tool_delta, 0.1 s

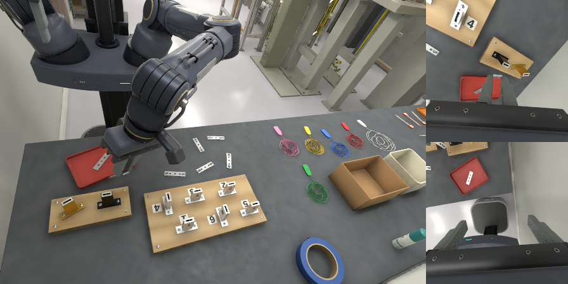R -335 258 433, 0 100 0, -97 0 -25, 110. L -107 440 286, -32 94 -9, -65 -29 -70, 14. Camera 575, 15 73 66, 98 -20 0

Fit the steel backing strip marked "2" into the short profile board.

R500500500500500500500 L505518499510501516487
